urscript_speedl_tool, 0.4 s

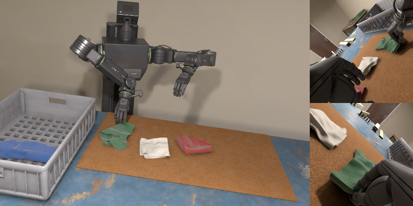R -82 766 1419, -1 99 -11, -12 -11 -99, 0, tips 13 33 104, 18 46 106, 2 43 105, -11 45 103, -26 47 94. L 186 630 1529, -8 99 -15, 44 17 88, 40, tips 13 -13 104, 18 -66 105, 3 -65 105, -11 -66 102, -23 -68 92. Base. Camera 807, 4 41 91, 99 -10 0

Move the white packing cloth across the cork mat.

speedl(in_tool([-0.001, -0.013, -0.016, 0.00, 0.00, 0.00]), a=5) # right
rq_move(84) # right
set_thumb([-0.002, -0.043, 0.000]) # right
set_index([0.000, 0.037, -0.005]) # right
set_middle([0.003, 0.038, -0.005]) # right
set_ring([0.004, 0.028, -0.006]) # right
set_little([0.009, 0.034, -0.005]) # right
speedl(in_tool([0.000, 0.000, 0.000, 0.00, 0.00, 0.00]), a=5) # left
rq_move(128) # left
set_thumb([0.000, 0.000, 0.000]) # left
set_index([0.000, 0.000, 0.000]) # left
set_middle([0.000, 0.000, 0.000]) # left
set_ring([0.000, 0.000, 0.000]) # left
set_little([0.000, 0.000, 0.000]) # left
set_base([0.000, 0.000, 0.000])
